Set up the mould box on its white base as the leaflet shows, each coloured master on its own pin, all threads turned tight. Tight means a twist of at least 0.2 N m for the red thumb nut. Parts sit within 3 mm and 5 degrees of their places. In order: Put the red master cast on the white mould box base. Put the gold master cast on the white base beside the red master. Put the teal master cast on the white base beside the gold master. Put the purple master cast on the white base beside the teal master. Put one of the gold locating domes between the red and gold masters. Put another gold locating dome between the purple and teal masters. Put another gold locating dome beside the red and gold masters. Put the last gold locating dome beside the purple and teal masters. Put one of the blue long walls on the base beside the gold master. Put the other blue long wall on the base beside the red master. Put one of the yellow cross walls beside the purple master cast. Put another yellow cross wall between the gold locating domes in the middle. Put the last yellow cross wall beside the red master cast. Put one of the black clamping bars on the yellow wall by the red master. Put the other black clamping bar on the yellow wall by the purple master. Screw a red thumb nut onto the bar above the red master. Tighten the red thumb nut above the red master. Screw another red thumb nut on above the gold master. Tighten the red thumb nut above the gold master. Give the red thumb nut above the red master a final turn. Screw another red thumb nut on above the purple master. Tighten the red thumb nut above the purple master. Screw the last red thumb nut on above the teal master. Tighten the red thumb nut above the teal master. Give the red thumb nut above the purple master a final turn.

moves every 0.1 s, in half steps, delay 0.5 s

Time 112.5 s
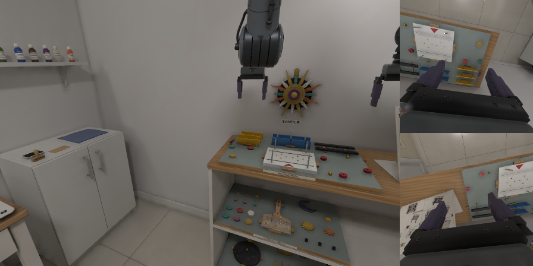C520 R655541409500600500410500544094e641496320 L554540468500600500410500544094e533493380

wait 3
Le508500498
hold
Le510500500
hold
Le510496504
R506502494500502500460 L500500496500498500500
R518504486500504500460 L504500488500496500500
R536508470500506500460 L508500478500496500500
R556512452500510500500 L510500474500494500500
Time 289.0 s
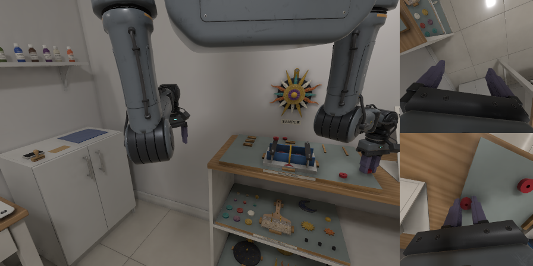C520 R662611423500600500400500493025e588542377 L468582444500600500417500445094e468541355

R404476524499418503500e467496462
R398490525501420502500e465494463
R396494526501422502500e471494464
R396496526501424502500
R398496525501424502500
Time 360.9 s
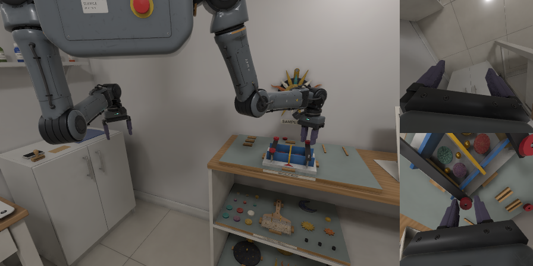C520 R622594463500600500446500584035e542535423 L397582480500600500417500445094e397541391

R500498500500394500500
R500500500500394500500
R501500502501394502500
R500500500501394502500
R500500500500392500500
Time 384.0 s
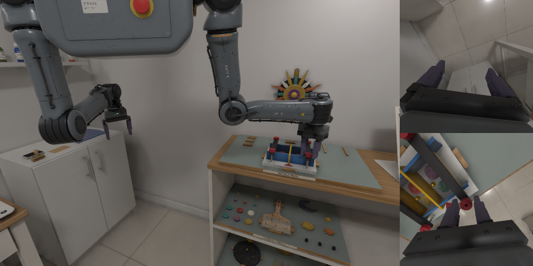C520 R605594430501600500574499433035e526540422 L397582480500600500417500445094e397541391

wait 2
R500500500500546500500
R500500500500592500500
R500500500500606500500
R500500500500608500500
R500500500502608499500
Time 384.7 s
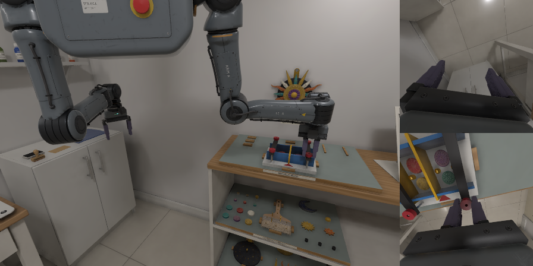C520 R605594430500600500587499451025e527539423 L397582480500600500417500445094e397541391

R500500500502606499500
R500500500500606500500
R500500500500606500500
R500500500500608500500
R500500500500608500500
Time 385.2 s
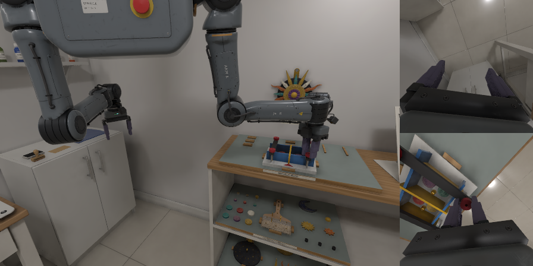C520 R605594429500600499528499404025e523541418 L397582480500600500417500445094e397541391

R500500500499606498500
R500500500499606498500
R500500500502606499500
R500500500502608499500
R501500502499608498500
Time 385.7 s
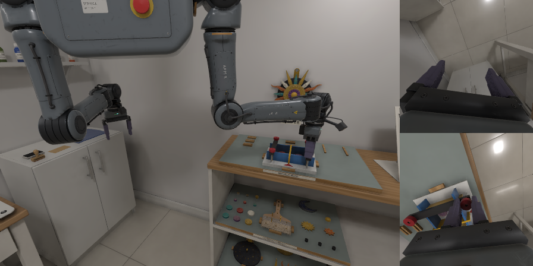C520 R605594429500600500432499427025e518541413 L397582480500600500417500445094e397541391

R500500500500606500500
R500500500500606500500
R500500500500606500500
R500500500500606500500
R501500502500608500500
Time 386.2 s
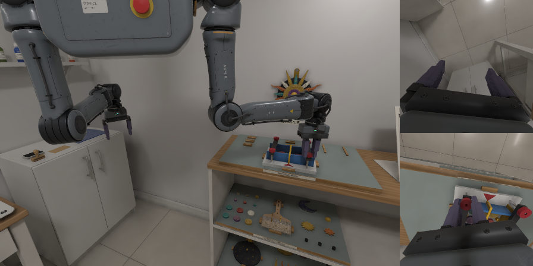C520 R605594429500600500402500521025e517542409 L397582480500600500417500445094e397541391

R501500502500608500500
R500500500500606500500
R500500500500606500500
R500500500500606500500
R500500500500608500500
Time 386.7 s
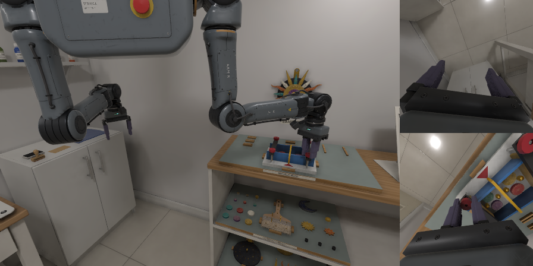C520 R605594429500600500468500595025e518542405 L397582480500600500417500445094e397541391

R500500500500602500510
R500500500500576500500
R500500500500546500500
R500500500500522500500
hold
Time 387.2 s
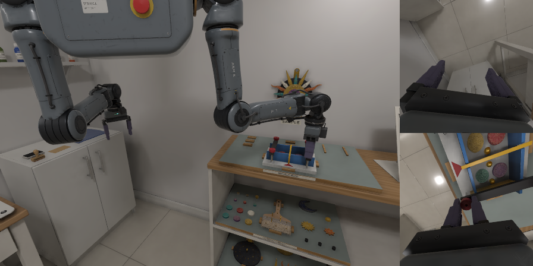C520 R605594429500600500566500575025e522541402 L397582480500600500417500445094e397541391

hold
hold
hold
R500500500500454500500
R500500500500408500500
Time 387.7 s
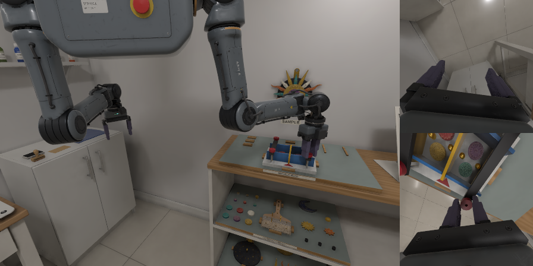C520 R605594429500600500597500523035e526541401 L397582480500600500417500445094e397541391

R500500500500394500500
R500500500500394500500
R500500500500392500500
R500500500500392500500
R500500500500394500500
R500500500500394500500
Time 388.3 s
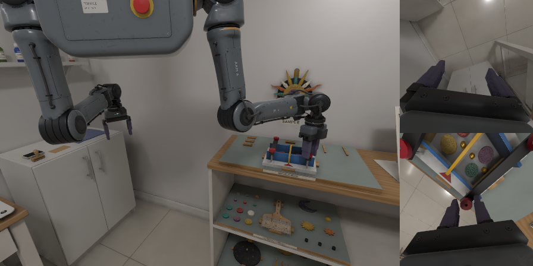C520 R605594429500600500583500555035e524541402 L397582480500600500417500445094e397541391

R500500500500394500500
R500500500500394500500
R500500500500394500500
R500500500500394500500
R500500500500392500500
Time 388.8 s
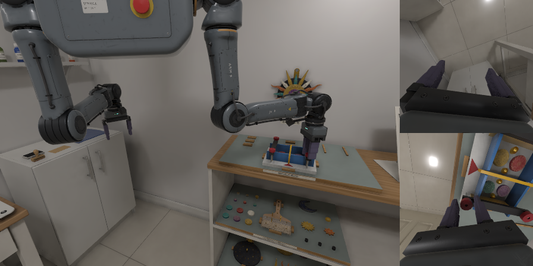C520 R605594429500600500495500600035e519542404 L397582480500600500417500445094e397541391

R500500500500392500500
R500500500500394500500
R500500500500394500500
R500500500498394501500
R500500500498394501500
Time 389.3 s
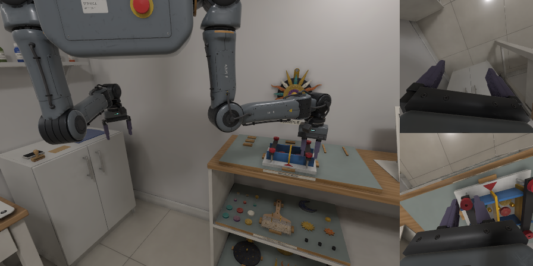C520 R605594429500600499412501547035e517542408 L397582480500600500417500445094e397541391

R501498502501392502500
R500500500501394502500
R500500500500394500500
R502500499500392500500
R500500500500394500500
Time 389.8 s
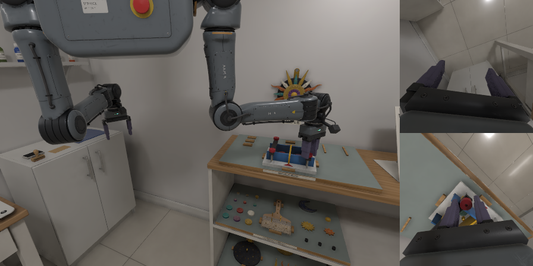C520 R604594429500600499421500439035e518541413 L397582480500600500417500445094e397541391

R500500500500394500500
R500500500499394503500
R500500500499398503465e515496517
R501500502500424500500
R499500498500454500500
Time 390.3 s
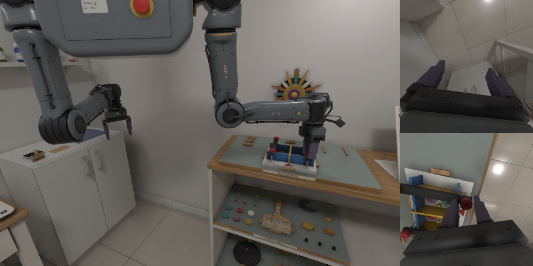C520 R605594429500600500502500400035e522541417 L397582480500600500417500445094e397541391

R500500500500478500500
hold
hold
hold
hold
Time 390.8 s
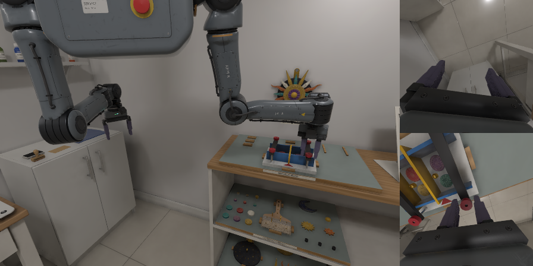C520 R605594430500600500582500442035e526540421 L397582480500600500417500445094e397541391

R501500502500546500500
R501500502500592500500
R500500500500608500500
R500500500502608499500
R500500500499606498500
R500500500500606500500
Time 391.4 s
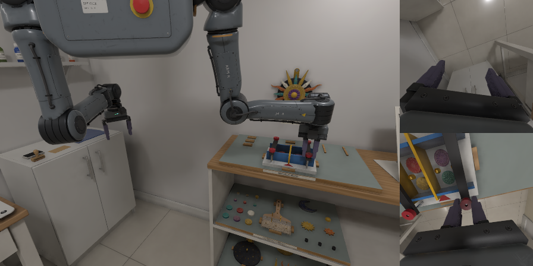C520 R604594429500600500587500451025e527539422 L397582480500600500417500445094e397541391

R500500500500608500500
R500500500499608498500
R500500500499606498500
R500500500500606500500
R500500500500608500500
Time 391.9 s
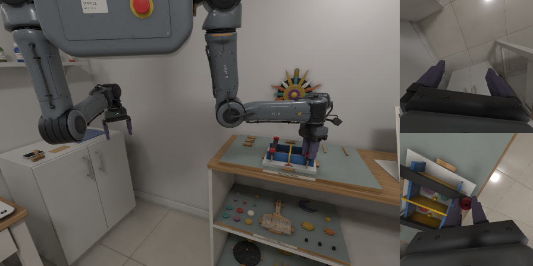C520 R605594429500600500509500400025e521541417 L397582480500600500417500445094e397541391

R500500500500606500500
R500500500500606500500
R500500500499606498500
R500500500499608498500
R500500500500608500500
